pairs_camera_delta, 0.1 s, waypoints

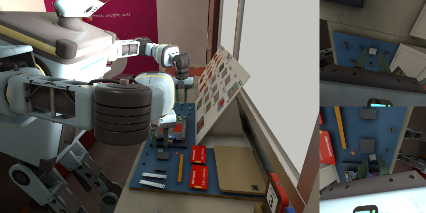R 1 133 735, 4 91 41, -99 10 -11, 29. L 118 -36 1106, 4 91 40, 98 4 -18, 31. Base. Camera 460, -4 -91 -40

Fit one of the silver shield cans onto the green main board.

R: position x=+1 y=+3 z=+2 rotation rx=+0.1 ry=+1.7 rz=+0.7 | L: position x=+0 y=+0 z=+1 rotation rx=+0.1 ry=-0.1 rz=+0.2 | base forward=+0 left=+1 turn_left=+0.0
